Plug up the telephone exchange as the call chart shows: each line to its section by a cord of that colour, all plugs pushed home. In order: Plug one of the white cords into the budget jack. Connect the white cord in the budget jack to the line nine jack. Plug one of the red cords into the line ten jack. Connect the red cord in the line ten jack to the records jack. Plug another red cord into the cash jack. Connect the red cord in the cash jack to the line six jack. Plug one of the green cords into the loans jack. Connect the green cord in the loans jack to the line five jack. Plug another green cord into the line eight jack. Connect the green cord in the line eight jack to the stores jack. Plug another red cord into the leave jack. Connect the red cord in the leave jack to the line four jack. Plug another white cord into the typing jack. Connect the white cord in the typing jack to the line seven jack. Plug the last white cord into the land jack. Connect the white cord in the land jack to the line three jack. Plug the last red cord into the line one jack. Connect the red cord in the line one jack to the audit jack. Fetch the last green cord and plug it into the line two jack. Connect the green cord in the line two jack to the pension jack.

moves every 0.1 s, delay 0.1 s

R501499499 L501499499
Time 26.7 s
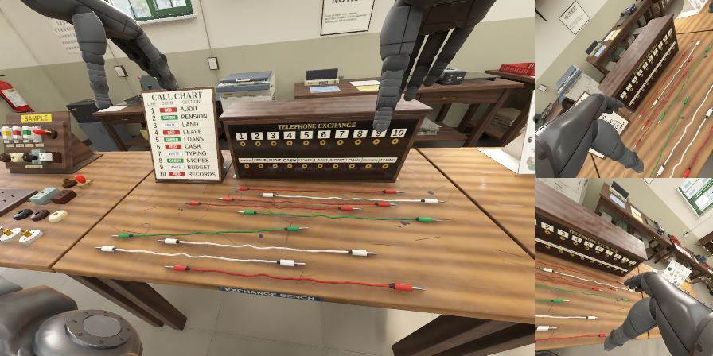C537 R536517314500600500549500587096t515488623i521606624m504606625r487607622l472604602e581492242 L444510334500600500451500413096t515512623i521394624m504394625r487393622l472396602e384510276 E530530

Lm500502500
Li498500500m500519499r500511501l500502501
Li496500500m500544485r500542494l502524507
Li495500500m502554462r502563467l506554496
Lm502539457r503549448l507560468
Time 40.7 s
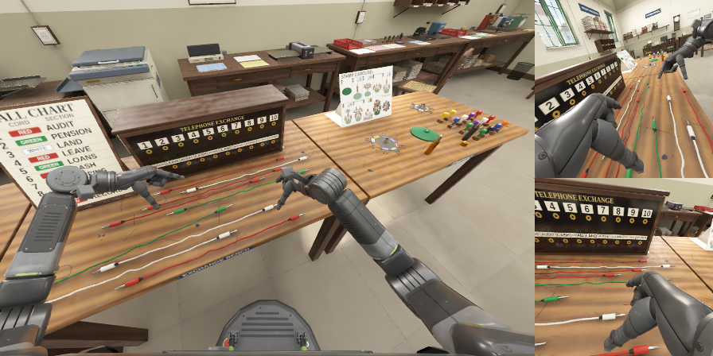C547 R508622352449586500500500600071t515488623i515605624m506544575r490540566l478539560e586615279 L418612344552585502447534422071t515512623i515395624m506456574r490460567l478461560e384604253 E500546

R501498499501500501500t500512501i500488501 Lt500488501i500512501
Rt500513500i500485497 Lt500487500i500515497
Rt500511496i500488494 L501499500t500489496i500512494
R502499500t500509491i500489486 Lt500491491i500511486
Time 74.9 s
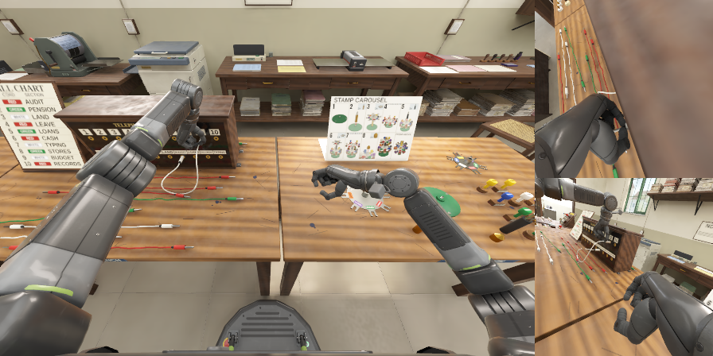C546 R539611346447585501445465576007t518531606i518563608m507544574r490540566l479539560e614602264 L430607398535592517592462512000t515462607i519447609m506454563r490457556l478458551e424561316 E500546

L500502500t504490494i502509494m500501503r500501502l500501501
L500502500t503499497i500499497m500500504r500501503l501502505
L500501499t502506500i499492499m500501509r500502508l501501506
L499499498t503507501i499491500m500501505r500501505l501502507
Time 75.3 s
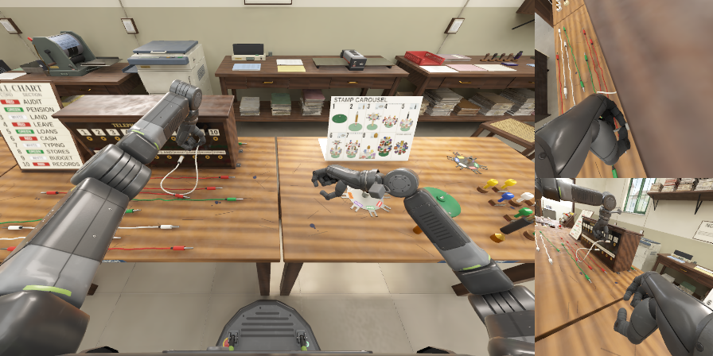C547 R539611346447585501445466576007t518531606i518563608m507544574r490540566l479539560e614602263 L430607397535592518592462512000t516464605i519444607m506455568r490458560l479460555e422563314 E500546

L497494492t502507502i499492501m500500503
L496488484t501504500i499497500m500500502r500500502
L495486474t500500499l500500501e469506488
L496487465i500501500m500500502r500500502
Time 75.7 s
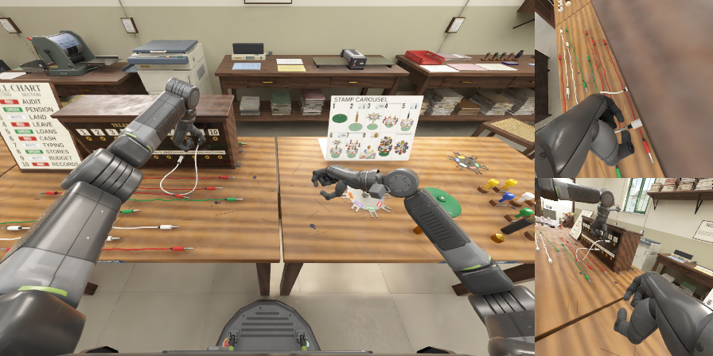C547 R539611345447585501445466576007t518531606i518563608m507544574r490540566l479539560e614602263 L429604391535592518592462512009t518470606i518437608m506456572r490459564l479461559e414565311 E500546

L496486454m500500502e457506478
L498485445500501500500r500501501e451497473
L502489440502506500500r500501501e448488468
L509495441504513500500m500500501e452485466
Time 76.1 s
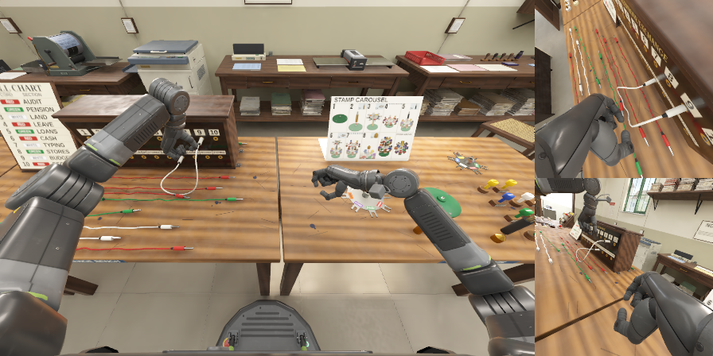C547 R539611346447585501445466576007t518531606i518563608m507544574r490540566l479539560e614602263 L429599371535592519592463508007t518469606i518437608m507456574r490460565l479461560e395565300 E500546

L517506451508523500500e462493468
L525515463511530500500e472504472
L528522475512533501500e481511477
L529523482513535501500e486516479
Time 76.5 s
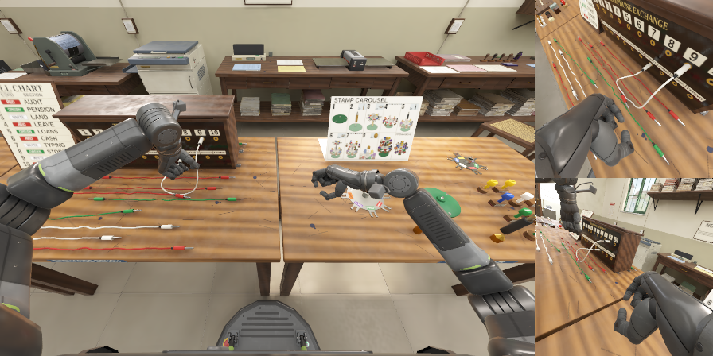C547 R539611346447585501445466576007t518531606i518563608m507544574r490540566l479539560e614602263 L438604355541590518588466468007t518469606i518437608m507456574r490460566l479461560e382565288 E500546

L529522485513535501500
L528523485514534500500
L528522485514534500500
L528523486514534501500
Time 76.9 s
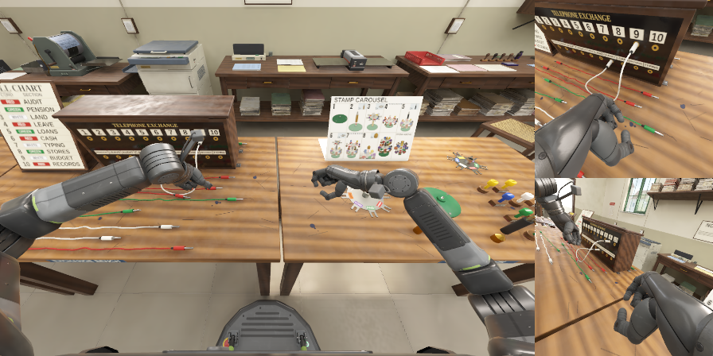C547 R539611346447585501445466576007t518531606i518563608m507544574r490540566l479539560e614602263 L451614349547587513562478424007t518469606i518437608m507456574r490460566l479461560e378571280 E500546

L529524488515534501500
L527525494514533500500
L523526512512530500500e504507502
L515525533510523500500
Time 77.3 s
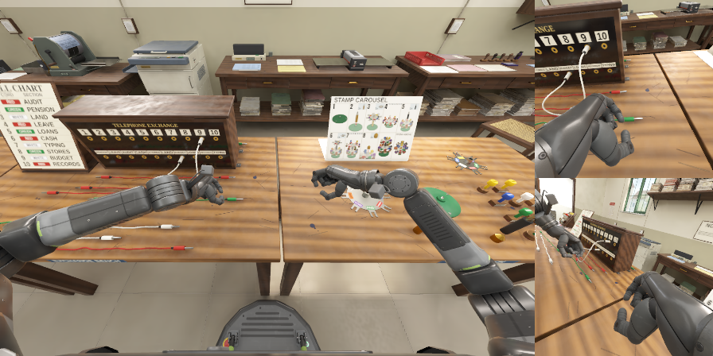C547 R539611346447585501445466576007t518531606i518563608m507544574r490540566l479539560e614602264 L462624348550586507520496402007t518469606i518437608m507456574r490460566l479461560e377575277 E500546

L506522551506513500500
L498519560
L492516563
L486516561e527498530
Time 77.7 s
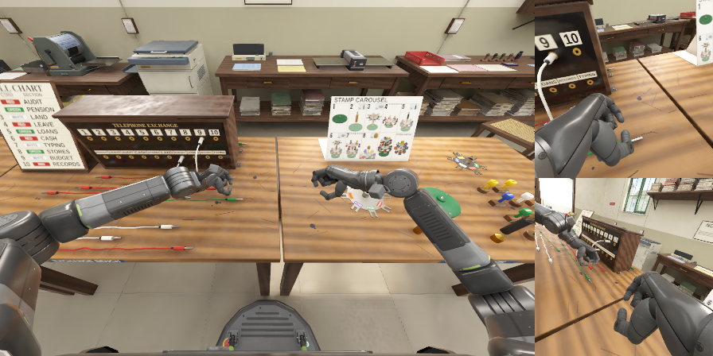C547 R539611346448585501445466576007t518531606i518563608m507544574r490540566l479539560e614602263 L462633370551586504508501400007t518469606i518437608m507456574r490460566l479461560e386577287 E500546

L471516552
L456516542
L447515528
L449512517
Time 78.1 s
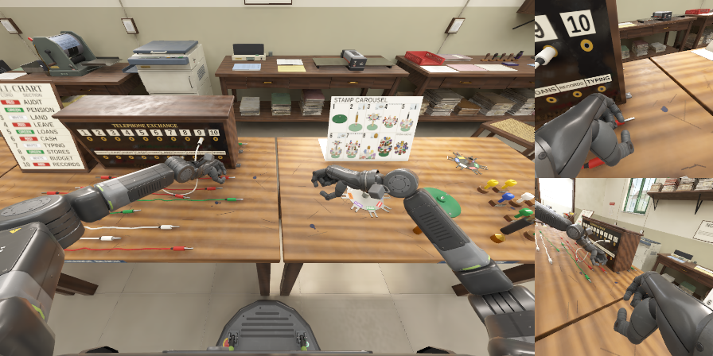C547 R539612346447585501445466576007t518531606i518563608m507544574r490540566l479539560e614602263 L447640387551586505508500400007t518469606i518437608m507456574r490460566l479461560e391576293 E500546

L460509509
L473506505
L487502502
hold
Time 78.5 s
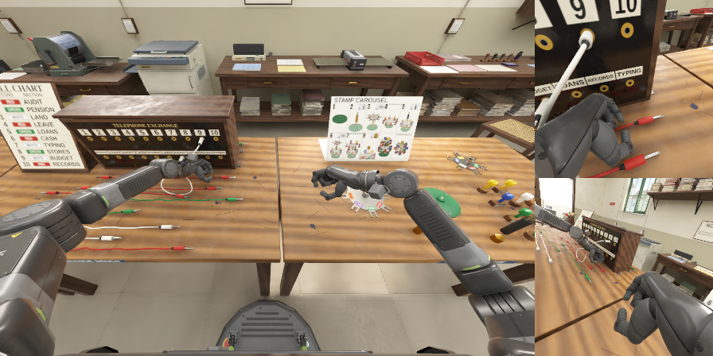C547 R539612346448585501445466576007t518531606i518563608m507544574r490540566l479539560e614602263 L435643390551586505509501400007t518469606i518437608m507456574r490460566l479461560e391579292 E500546

hold
hold
hold
L510504504500502500500
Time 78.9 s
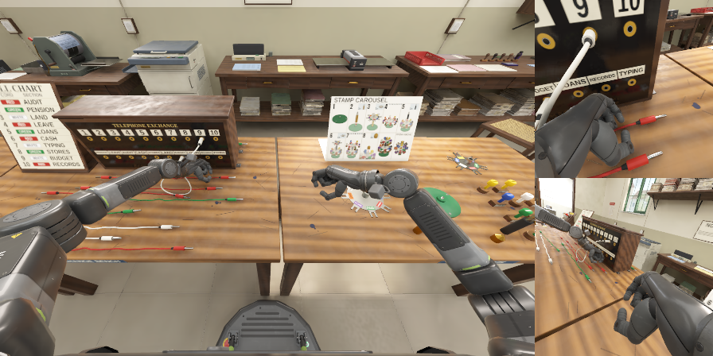C547 R539612346447585501445466576007t518531606i518563608m507544574r490540566l479539560e614602263 L435643390550586505509501400007t518469606i518437608m507456574r490460566l479461560e391579292 E500546

L518509508500504500500
L521512508500505500500
L515513506500504500500
L508514503
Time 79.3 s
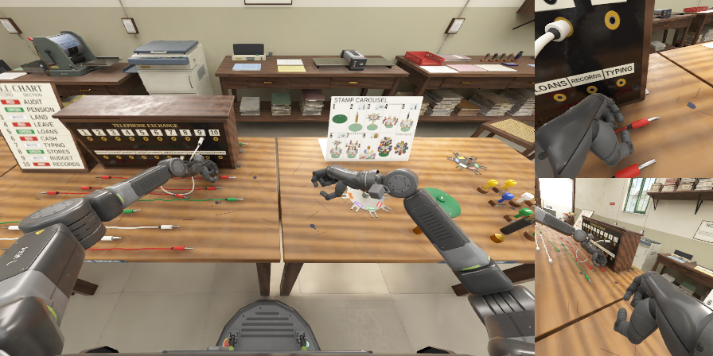C547 R539612346447585501445466576007t518531606i518563608m507544574r490540566l479539560e614602263 L442648393550586502503500400007t518469606i518437608m507456574r490460566l479461560e399583296 E500546

L502513501
L500508499
hold
Lt499500501i500499501
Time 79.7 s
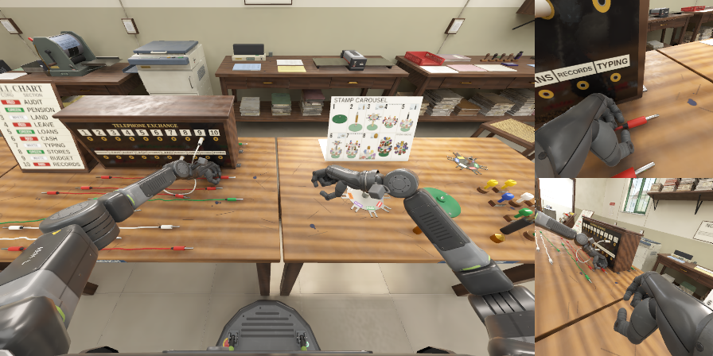C547 R539612346447585501445466576007t518531606i518563608m507544574r490540566l479539560e614602263 L443651394551586502502501400006t518469606i518438607m507456574r490460566l479461560e401585297 E500546

Lt499498501i500502501
Lt499496501i500504501
Lt499495500i500505500
Li501505500
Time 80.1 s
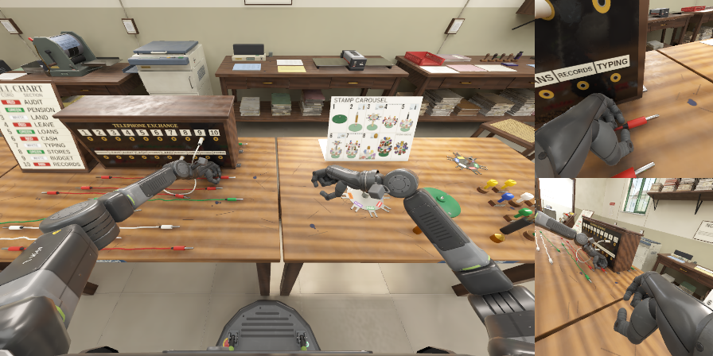C547 R539612346447585501445466576007t518531606i518563608m507544574r490540566l479539560e614602263 L443651394551586502503501400002t518466606i518441608m507456574r490460566l479461560e401585297 E500546

Li501505500
Li500504500
Li499500500
Lt500499499i500503499m500500499
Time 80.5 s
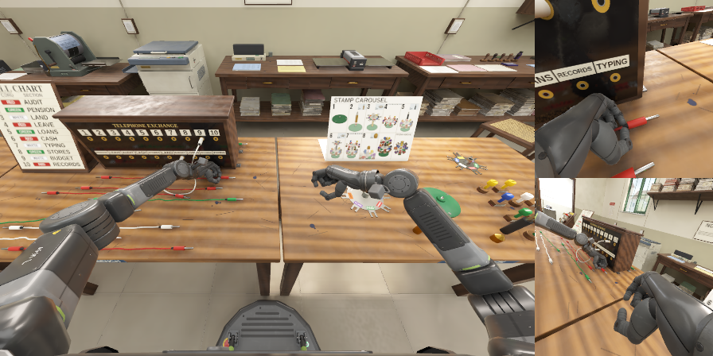C547 R539612346447585501445466576007t518531606i518563608m507544574r490540566l479539560e614602263 L443651394551586502502501400000t518464606i519445608m507456574r490460566l479461560e401585297 E500546

Lt500495498i501506497m500500497r500500497l500500498
Lt501493497i502509496l501500497
Lm500500497r500500497
L500498498t500493497m500500497r500500497l501499497
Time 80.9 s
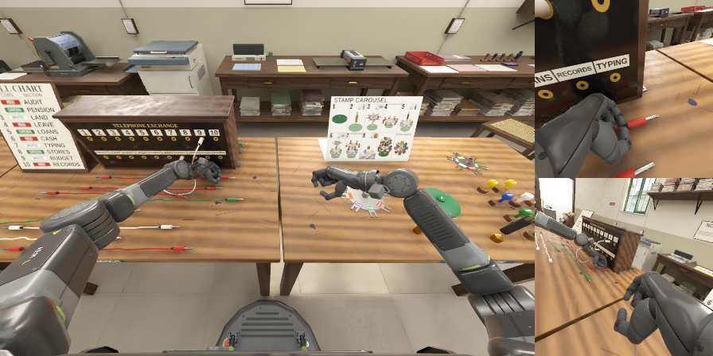C547 R539612346447585501445466576007t518531606i518563608m507544574r490540566l479539560e614602263 L443651394551586502502501400000t519463605i520446608m507456571r491460563l479461557e401585297 E500546

L500494498m500500497
L500487499t500492496m500500497r500500497l500500498
L500481499t500494498i500506497m500500497r499500497l500500498e491487501
L499476499t500497499i499504498m500500497l500500498
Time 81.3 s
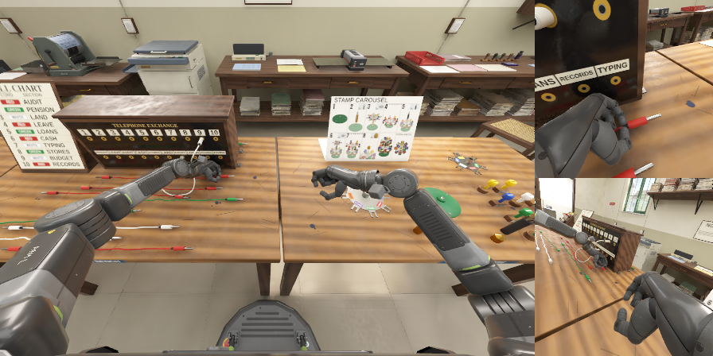C547 R539612346447585501445466576007t518531606i518563608m507544574r490540566l479539560e614602263 L443647394550586502502500400000t518463606i520447608m507456567r490460559l479460554e399582297 E500546

L499475499m500500497r500499498l500499498
L500482499t500496498m500499498
Lr500498499l500499499
hold
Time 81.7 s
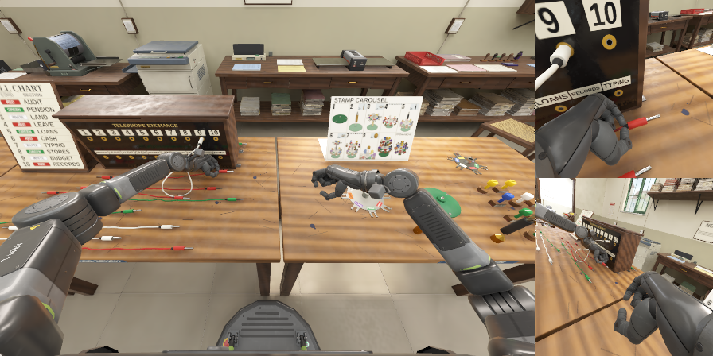C547 R539612346447585501445466576007t518531606i518563608m507544574r490540566l479539560e614602263 L443641394551586502502500400000t518464606i519446608m507455564r490458557l478459552e396578296 E500546

hold
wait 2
L501498499
hold
hold
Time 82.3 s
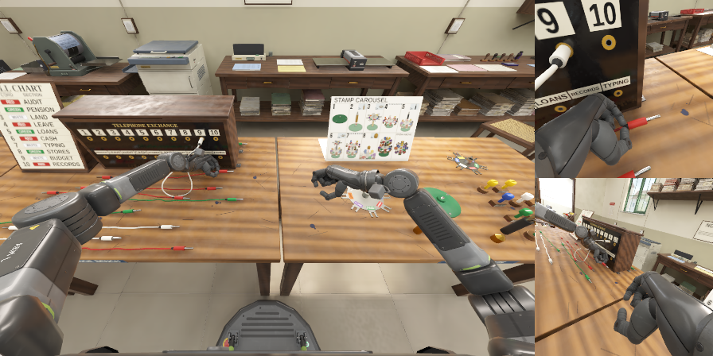C547 R539611346447585501445466576007t518531606i518563608m507544574r490540566l479539560e614602263 L443641394551586502502500400000t518464606i519446608m507455564r490458557l478459552e396578296 E500546

hold
L500493493497494500500t500494498i501506497
L500488487495487499500m500500499r500499499
L500484483494482499500
L501484480493480498500t501492496i502508495l500499499
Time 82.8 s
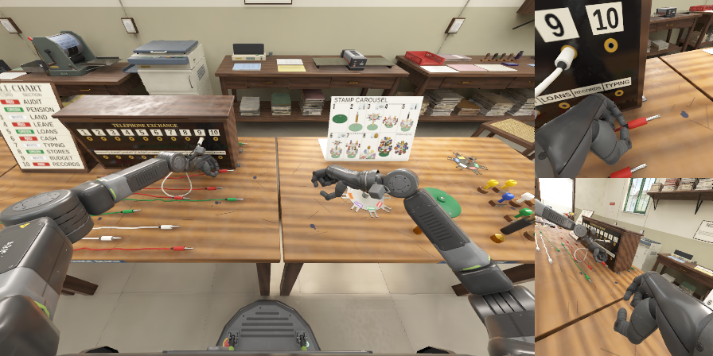C547 R539612346447585501445466576007t518531606i518563608m507544574r490540566l479539560e614602263 L443638390551586504514496401000t517463606i519446608m507455564r490458557l478459552e391572294 E500546

L501481479493478498500t501490495i502510494
L501478476491474498500t501489494i502511493
L501473472490468498500t501488493i501512492
L501470469489465498500t502486492i502513492
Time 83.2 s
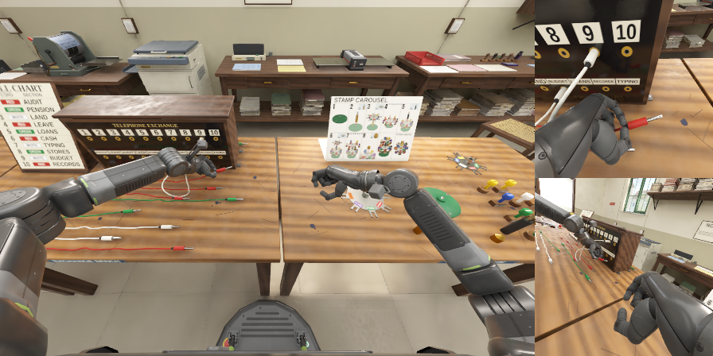C547 R539612346447585501445466576007t518531606i518563608m507544574r490540566l479539560e614602263 L444630381550586511546484413000t517463606i520447608m507455563r490457556l478458551e385568290 E500546

L501469468489464497500
L502470468488464497500
L503470468487464497500
L503470469487465498500e511488514
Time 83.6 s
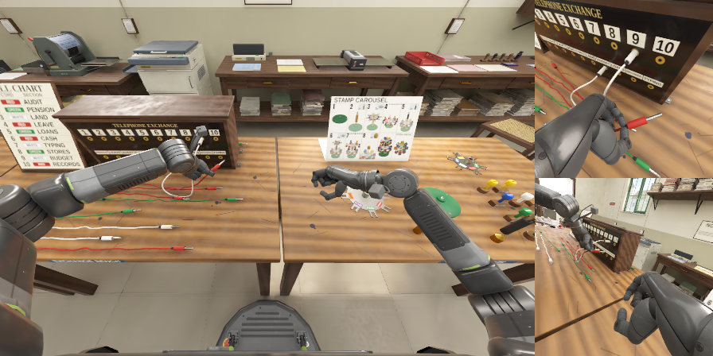C547 R539612346447585501445466576007t518531606i518563608m507544574r490540566l479539560e614602263 L444618369545586523582471450000t517463607i519448608m507455563r490457556l478458551e386565292 E500546

L503471471487464498500e515487517
L503474483488466498500e519489519
L504478499489470497500
L503488520492479498500
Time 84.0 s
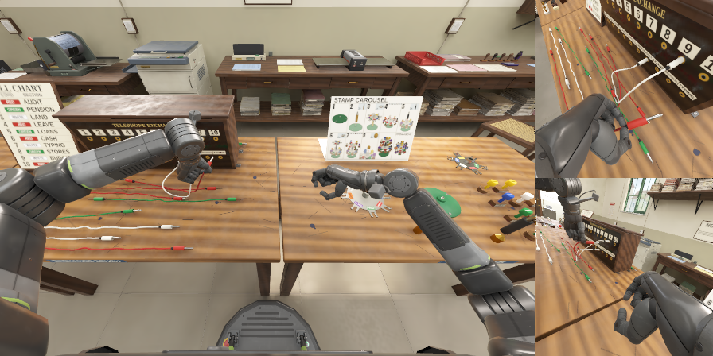C547 R539611346447585501445466576007t518531606i518563608m507544574r490540566l479539560e614602263 L444607361535589529593464499000t517463607i519448608m507455563r490457556l478458551e392560299 E500546

L502498536495490499500t502487493i502511493
L501504544t502489494i502510494
L501505543t502488493i502511493
L500504535t502486492i502512492
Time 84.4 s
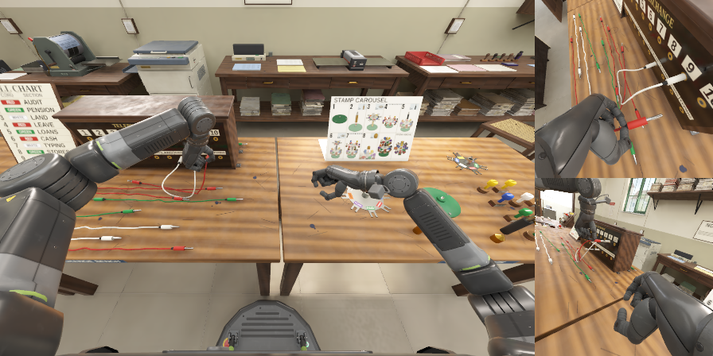C547 R539612346447585501445466576007t518531606i518563608m507544574r490540566l479539560e614602263 L445606375532590528592463515000t517463607i520448608m507455563r490457556l478458551e404560307 E500546

L500502525i502513492
L500501513
L500500504t502487493i502512493
Lt501491495i501508495m500500499r499499499
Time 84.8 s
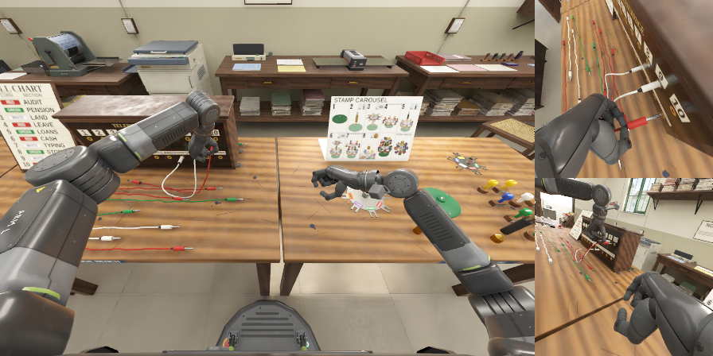C547 R539612346447585501445466576007t518531606i518563608m507544574r490540566l479539560e614602263 L445608385532590528592463514000t517463607i519448608m507455563r490457556l478458551e409560310 E500546

Lt501493496i501507496
hold
L499499499
hold
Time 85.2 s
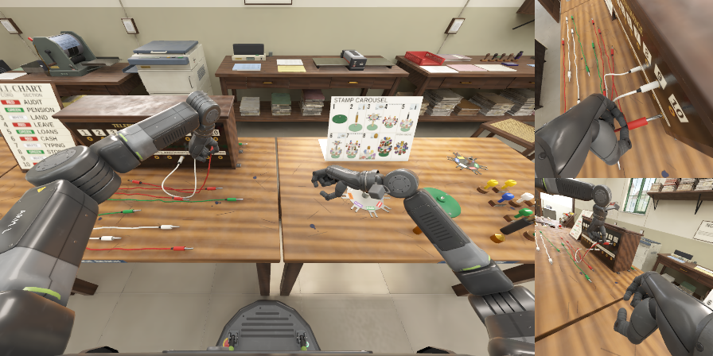C547 R539612346447585501445466576007t518531606i518563608m507544574r490540566l479539560e614602263 L445608385532590529592463514000t517464607i519448608m507455562r490456555l478458551e409560310 E500546

L499499499
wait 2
L498499505501500500500e501497500
L497500509502500500500e503496502
L498499507
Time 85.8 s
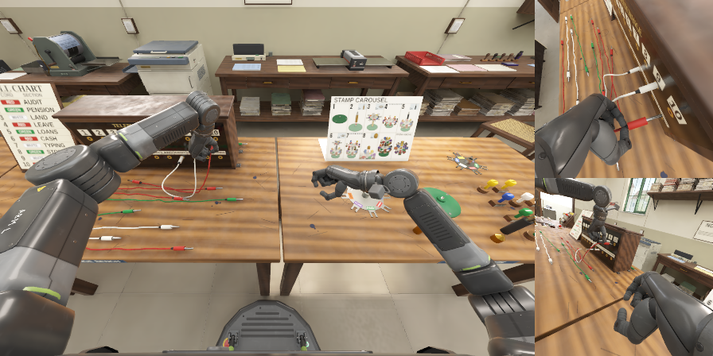C547 R539611346447585501445466576007t518531606i518563608m507544574r490540566l479539560e614602263 L444608387532590530592463513000t517464607i519448608m507455562r490456555l478458551e410559310 E500546

hold
hold
hold
hold
L500499503501501500500
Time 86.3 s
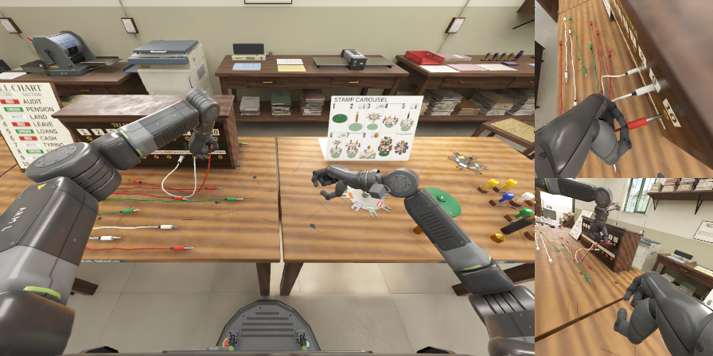C547 R539611346447585501445466576007t518531606i518563608m507544574r490540566l479539560e614602263 L444607388532590530592463513000t517464607i519448608m507455562r490456555l478458551e410558310 E500546

L500499506502501500500
L500499508
L500499507
L500498504
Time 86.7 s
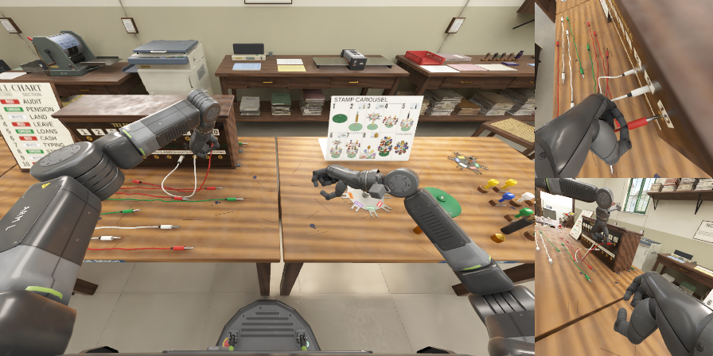C547 R539611346447585501445466576007t518531606i518563608m507544574r490540566l479539560e614602263 L444608391532589531592463512000t517464607i519448608m507455562r490456555l478458551e412558311 E500546

hold
L499499499
hold
hold
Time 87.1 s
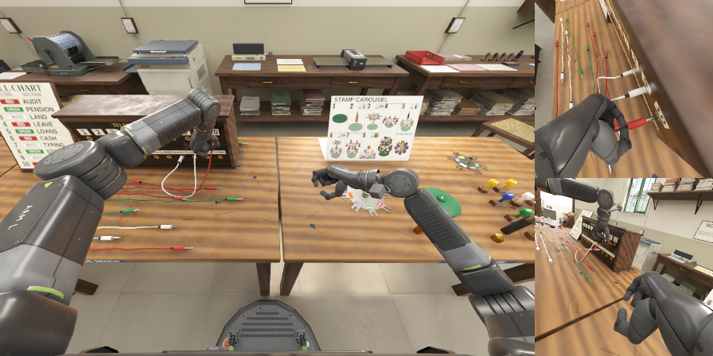C547 R539611346447585501445466576007t518531606i518563608m507544574r490540566l479539560e614602263 L444607391532589531592463512000t517464607i519448608m507455562r490456555l478458551e412558311 E500546

L500499502
L500499504
L501498506
L500498508500500501500t502491496
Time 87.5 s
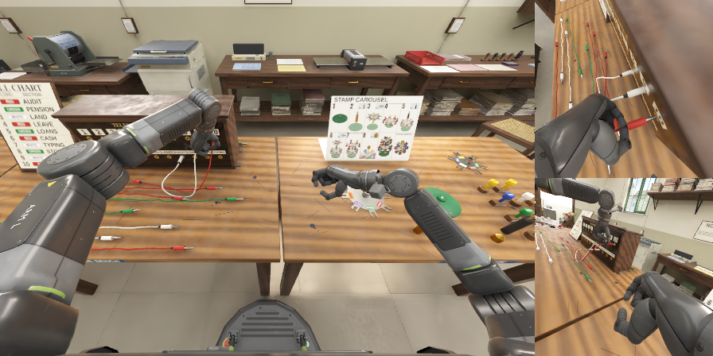C547 R539611346447585501445466576007t518531606i518563608m507544574r490540566l479539560e614602263 L444608393532589531592463512000t516464607i519448608m507455562r490456555l478458551e414558312 E500546

L501498511t502490495i502509495
L501499511500500500500t502489494i502510494
L501498512t503487493i502511493
L501497514t504486493i503512492
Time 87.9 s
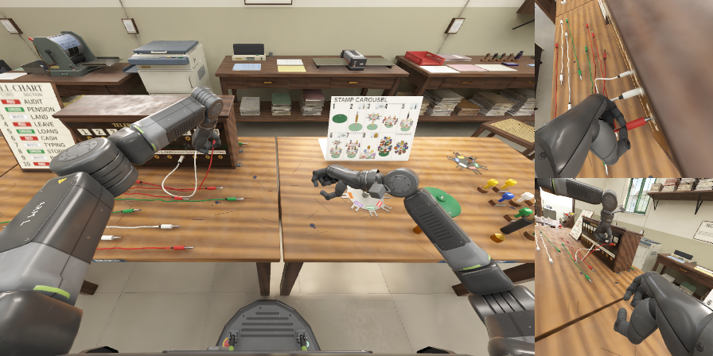C547 R539611346447585501445465576007t518531606i518563608m507544574r490540566l479539560e614602264 L445607396532590531592463512000t515463607i519448608m507455562r490456555l478458551e419558315 E500546

L501498514t504485492i503513491
L501499512
Li503514491
hold
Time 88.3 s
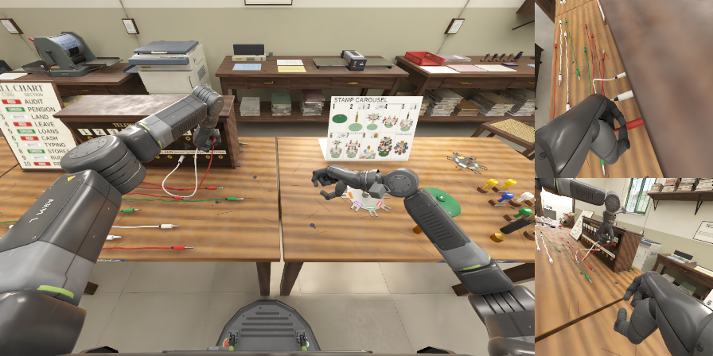C546 R539611346447585501445465576007t518531606i518563608m507544574r490540566l479539560e614602264 L445607399532590531592463513000t515462606i519447608m507455562r490456555l478458551e422557316 E500546

hold
hold
L500501506
L499503504t504487492i503514491m500500501
L499503503t504491494i502509494m500500503r500502502l500501501
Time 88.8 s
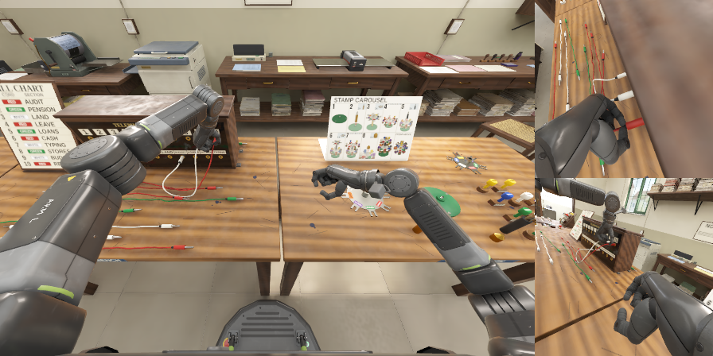C546 R539611346447585501445465576007t518531606i518563608m507544574r490540566l479539560e614602264 L444607399532590531592463512000t515462606i519447608m507455562r490456555l478458551e421558316 E500546

L499502502t503500499i500498498m500502507r501504504l501502505
L500501501t502506500i499491500m500500507r500501506l501502505
L499499499t502507501i499490501m500500505r500501508
R498500499499502500500 L497494492t502507501i499492501
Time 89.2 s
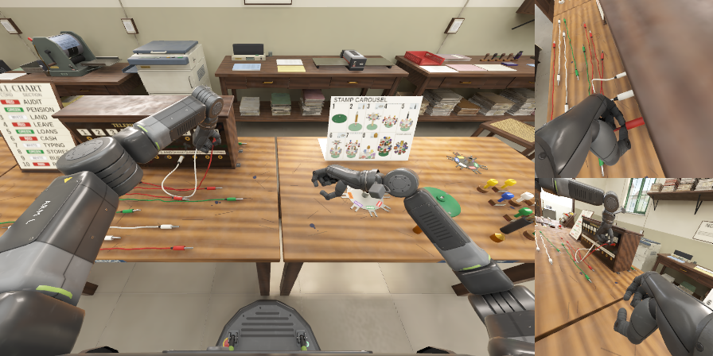C547 R539611346447585501445466576007t518531606i518563608m507544574r490540566l479539560e614602263 L444608398532590531592463512001t516465605i518441607m507456569r490459561l478460556e419558314 E500546

R496500498498504500500 L495488483500501500500t501503501m499500505r500501503l500500502
R495501498498505500500 L494485472500503500500r500500502
R494502498498506500500 L495485463500507500500t500499500i500501500m500500503r500500501l500500502e463497484
R493503498497508500500 L496486451500511500500e456495479
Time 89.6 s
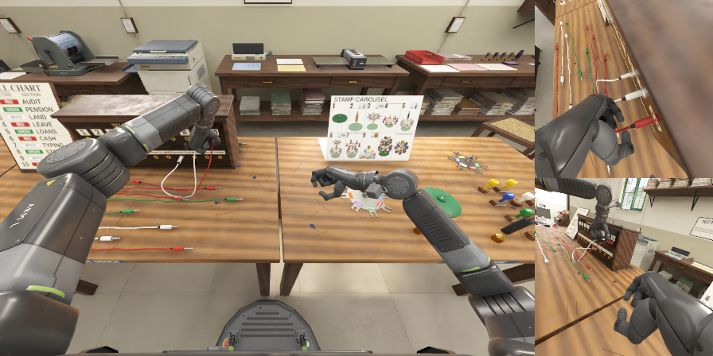C547 R538612345447585501450468580007t518531606i518563608m507544574r490540566l479539560e614602262 L443604390532590530593463509009t518470607i518436608m506456574r490460566l478460558e408557309 E500546

R493504499496509500500 L497485444500515500500
R492505499495511500500 L496489446503520501500l501500501
R491506499494512500500 L494493455507526501500
R490506499494513500500 L493500465510530502500l500501501
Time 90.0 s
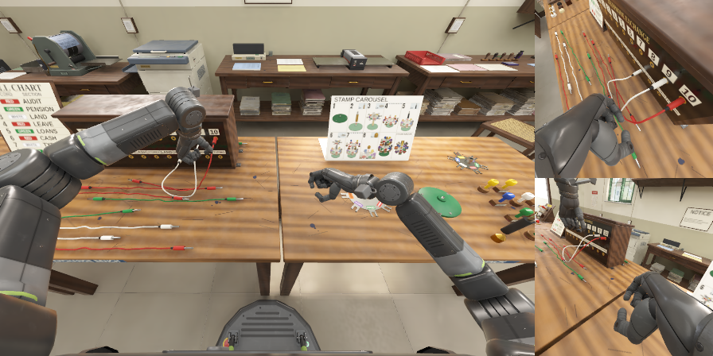C547 R535614346448585503462473588007t518531606i518563608m507544574r490540566l479539560e612605262 L442599369538589526593465486007t518469606i518437608m507456574r490460566l479460559e389557297 E500546

R489507499494513500500 L493504473511532502500l500501501
R490506499494513501500 L493506480513534503500e466502459
R490507499494514501500 L492507483515536503500e467502454
R490507499494514500500 L492508484516536503500e471502453
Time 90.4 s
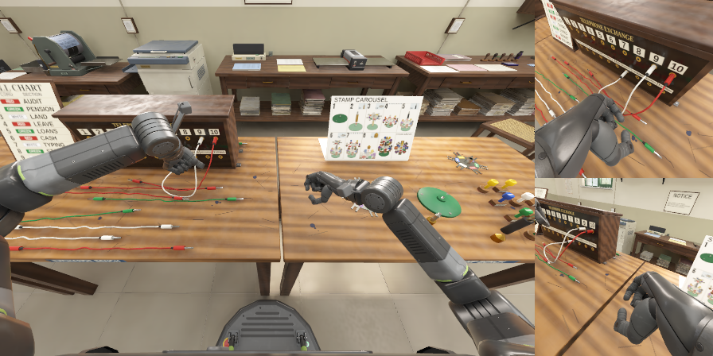C547 R531618346448585506480481596007t518531606i518563608m507544574r490540566l479539560e606611262 L440601358545587521576476440007t518469606i518437608m507456574r490460566l478461560e375558280 E500546

R490507499494514500500 L492509486516535502500e475500454
R491506500494514500500 L492509488516536502500
R491506500494513500500 L492509490516535503500
R492505500495511500500 L493509492514531502500
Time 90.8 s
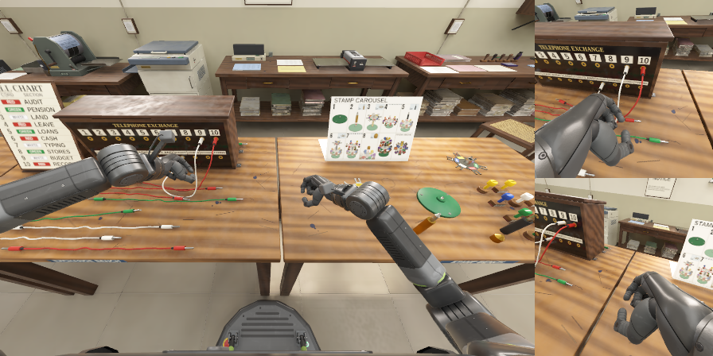C547 R527621346449586509500490599007t518531606i518563608m507544574r490540566l479539560e598617263 L437605353551585516536496407007t518469606i518437608m507456574r490460566l478461560e367558263 E500546

R494504500496509500500 L494508493512528502500
R496503500497507500500 L495506494511525502500
R497503500498505500500 L496505495510522501500
R498503500498504500500 L496504496509519501500
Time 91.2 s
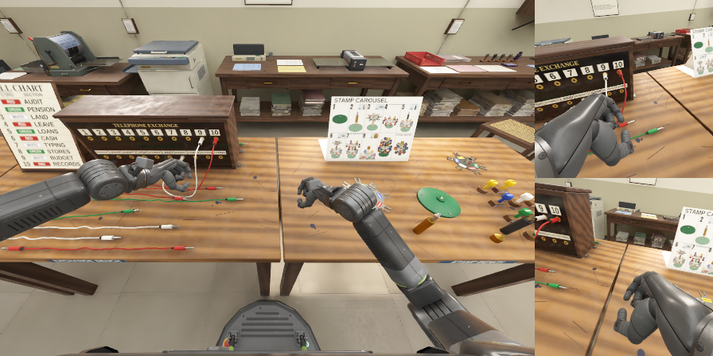C547 R524623346450586510512495599007t518531606i518563608m507544574r490540566l479539560e592619264 L435608349553584509497513401007t518469606i518437608m507456574r490460566l478461560e365557256 E500546

R498502500498504500500 L497505496509518502500
R498501500498504500500 L497505495509518502500
R498501500498504500500 L497505494509520502500
R498502500498504501500 L497505494510521502500e502516500
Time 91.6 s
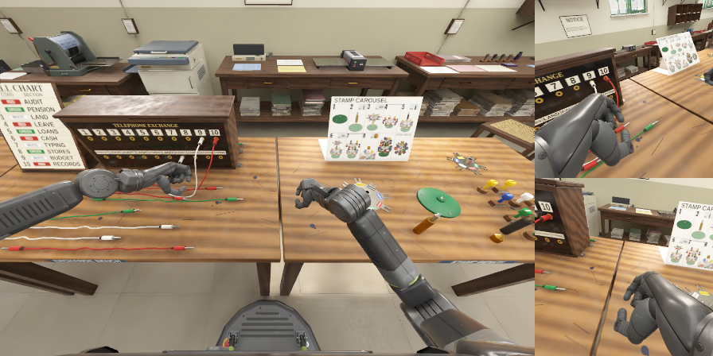C547 R523624346451586511518498598007t518531606i518563608m507544574r490540566l479539560e589621265 L433611347553584506472524407007t518469606i518437608m507456574r490460566l478461560e365559255 E500546

R499502500499504501500 L498504495509520501500
R499501499499503500500 L499503495508517501500
R499500499499502500500 L500500497506511501500
hold
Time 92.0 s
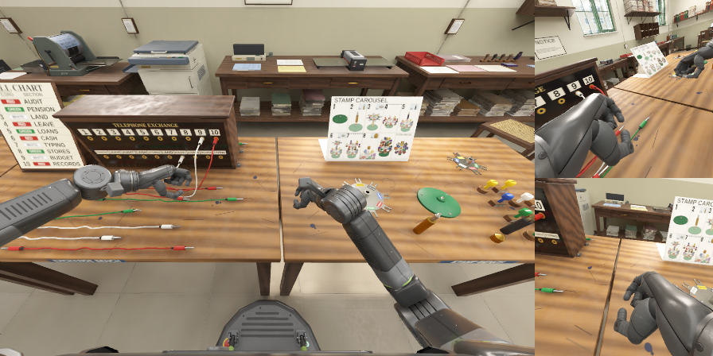C547 R522624346451586512523500597007t518531606i518563608m507544574r490540566l479539560e587622265 L431612345553585503449534421007t518469606i518437608m507456574r490460566l478461560e366564256 E500546

L501500499500502500500
hold
L501499500500500500500
hold
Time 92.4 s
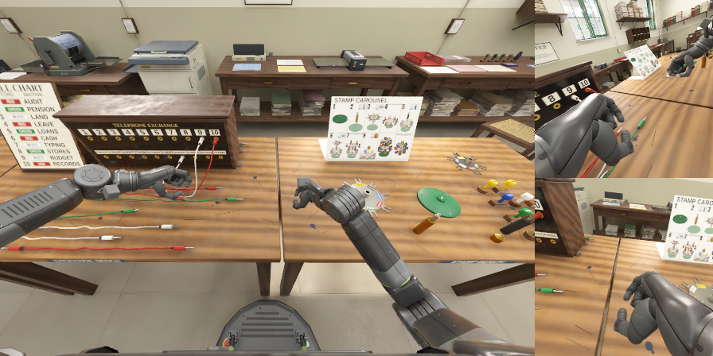C547 R522624346451586511523500597007t518531606i518563608m507544574r490540566l479539560e587622265 L431613345553585502447535423007t518469606i518437608m507456574r490460566l478461560e366564256 E500546

hold
R502500500 L502499500
hold
L502500500
hold
